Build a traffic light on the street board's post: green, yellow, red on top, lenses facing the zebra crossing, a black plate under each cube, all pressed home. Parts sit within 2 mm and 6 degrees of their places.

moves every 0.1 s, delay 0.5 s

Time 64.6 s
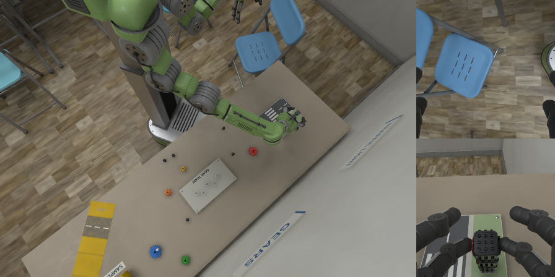C573 R605753357564555554564501423050t518467646i518533646m482521645r482478645e497695351 L552737498533594494422523442126t518574647i518426647m482426647r482574647e481709454

hold
hold
hold
R499500501498500503500
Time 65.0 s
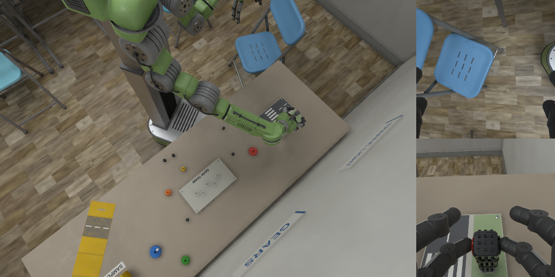C573 R605753357564555554564501423050t518467646i518533646m482521645r482478645e497695351 L552737498533594494422523442126t518574647i518426647m482426647r482574647e481709454

R501498501496500505500
R500498500
hold
R499500500
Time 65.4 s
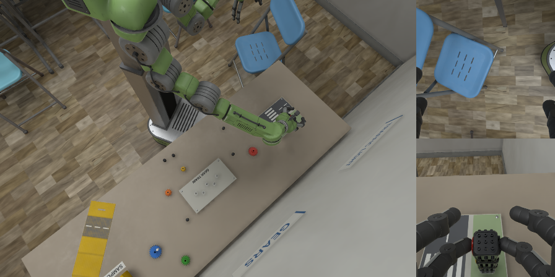C573 R605754357564555554564501423050t518467646i518533646m482521645r482478645e497695351 L552737498533594494422523442126t518574647i518426647m482426647r482574647e481709454

R500501500
R500501501
hold
R499501501
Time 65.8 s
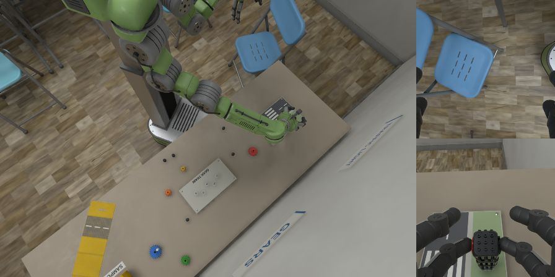C573 R605753357562559552564501423050t518467646i518533646m482521645r482478645e498694351 L552737498533594494422523442126t518574647i518426647m482426647r482574647e481709454

R498501501
hold
R498501500
R498502500
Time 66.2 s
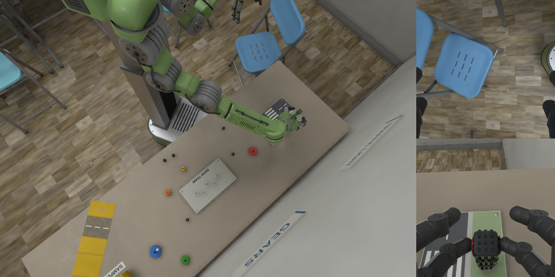C573 R606753357562559552564501423050t518467646i518533646m482521645r482478645e498694351 L552737498533594494422523442126t518574647i518426647m482426647r482574647e481709454

R499504500
hold
hold
hold
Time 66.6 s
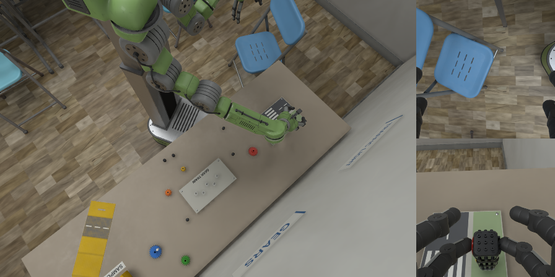C573 R605754357562559552564501423050t518467646i518533646m482521645r482478645e498694352 L552737498533594494422523442126t518574647i518426647m482426647r482574647e481709454

Rm500490497r500510497
R499500500m500499500r500501500
Rt500499500i500501500m500501500r500499500
R500499500t500498500i500502500m500501500r500499500
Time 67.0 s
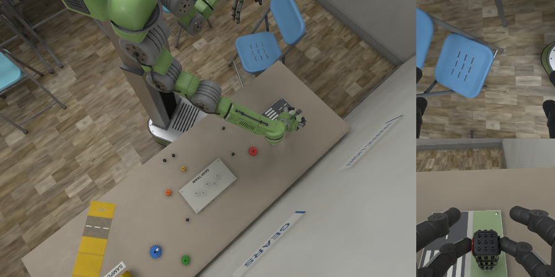C573 R605754357562559552564501423050t518467646i518533646m482521645r482478645e498694351 L552737498533594494422523442126t518574647i518426647m482426647r482574647e481709454

Rt500497500i500503500m500502500r500498500
Rt500496500i500504500m500502500r500498500
Ri500503500m500503500r500497500
Rt500500501i500501500m500505500r500495500
Rt500501500i500499500m500510500r500491500
hold
Rm500507501r500494501
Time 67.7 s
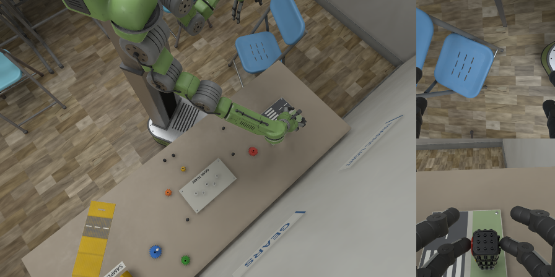C573 R606754357562559552564501423053t518466646i518534646m482523646r482476646e498694351 L552737498533594494422523442126t518574647i518426647m482426647r482574647e481709454

hold
hold
R499491501t500503500i500497500m500498500r500502500
R498482501t500506499i500491499m500490498r500510498
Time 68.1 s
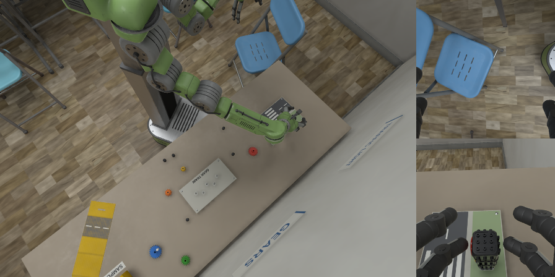C573 R606754357562559552564501423057t518464647i518536646m482529646r482471646e498694351 L552737498533594494422523442126t518574647i518426647m482426647r482574647e481709454

R497479501t500502500i500498500m500498500r500502500
R496481503t500508499i500489498m500489498r500511498
R493489506503500497500t500499501i500503501m500503501r500497501
R489497508506500493500i500503501
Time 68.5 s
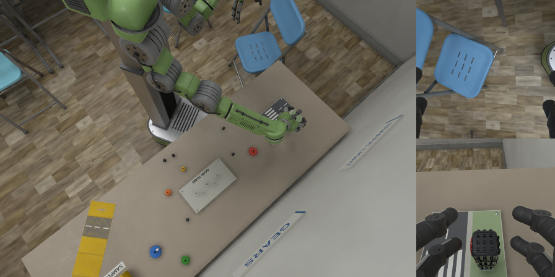C573 R606754357562559552564501423056t518464646i518536646m482536647r482465647e498694351 L552737498533594494422523442126t518574647i518426647m482426647r482574647e481709454

R488501508508500489500r500494501
R488502507509500488500t500498500
R489502505509500489500
R491502504508500491500
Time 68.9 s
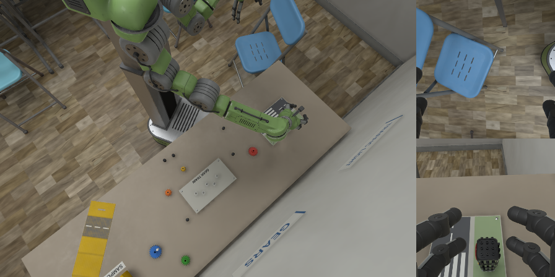C573 R605746357562559552564501423045t518469646i518530646m482530646r482470646e496693353 L552737498533594494422523442126t518574647i518426647m482426647r482574647e481709454

R495503503504500494500
R498505501
R499505500
R499505500
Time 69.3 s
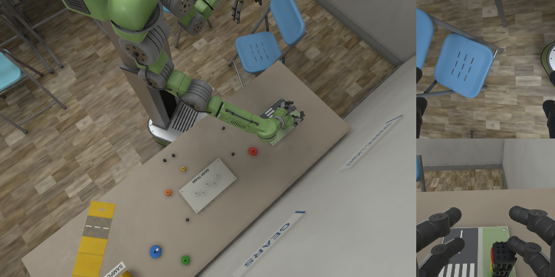C573 R601746361568547556564500423049t518468647i518532647m482532647r482468647e489698354 L552737498533594494422523442126t518574647i518426647m482426647r482574647e481709454

R499506501
R498508501
R498510501m500501500
R497512501501499501500
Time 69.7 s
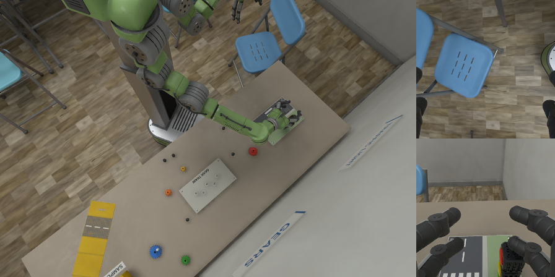C573 R599747362572534560564500423050t518467647i518533647m482532647r482467647e486702355 L552737498533594494422523442126t518574647i518426647m482426647r482574647e481709454

R497512501
hold
Rm500502501
hold
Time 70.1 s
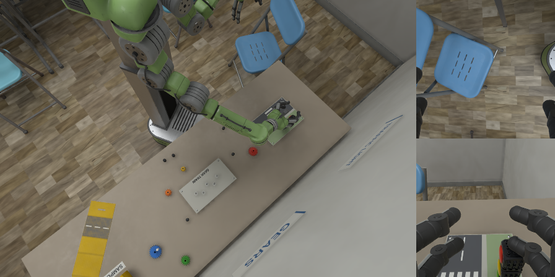C573 R599749362573534560564499423050t518467647i518533647m482532647r482467647e487702354 L552737498533594494422523442126t518574647i518426647m482426647r482574647e481709454

R497512501
R496517502
R495522502
R494525503
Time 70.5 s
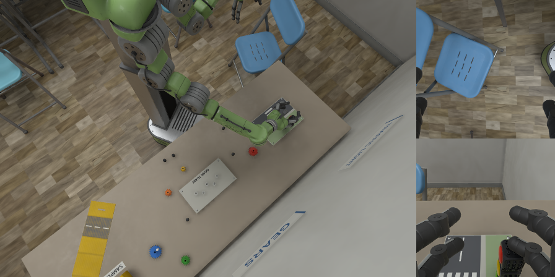C573 R599749362573532560564498423050t518467647i518533647m482532646r482467647e488702354 L552737498533594494422523442126t518574647i518426647m482426647r482574647e481709454

R494525503m500502501
R495520502m500502502
R496514501
R497508500m500500502
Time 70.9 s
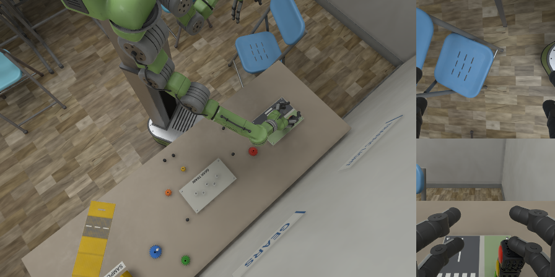C573 R599749362574532560564496423050t518467647i518533647m482532646r482467647e488702354 L552737498533594494422523442126t518574647i518426647m482426647r482574647e481709454

R498503500m500500501
R499498500
R499494500
R499494500m500501500
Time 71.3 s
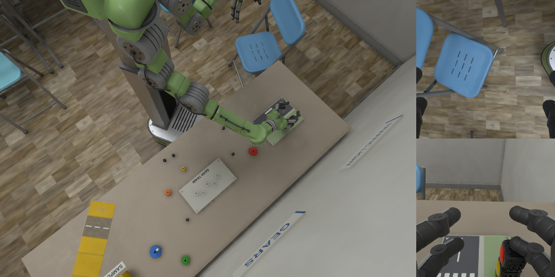C573 R599750362574531560564495423050t518467647i518533647m482535646r482467647e488703354 L551737499533594493422523442126t518574647i518426647m482426647r482574647e481709454

R499498501m500499499
R498504501
R498508501
R498507500
